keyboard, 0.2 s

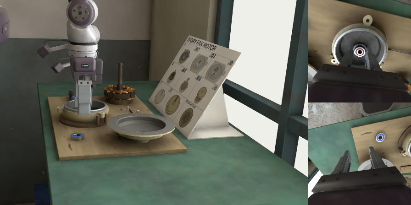R -160 286 954, 0 100 0, -29 0 96, 54. L -192 371 1207, -1 100 0, -30 0 95, 35. Base. Camera 1238, 2 27 96, 100 -6 0

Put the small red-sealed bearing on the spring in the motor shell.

L> r7
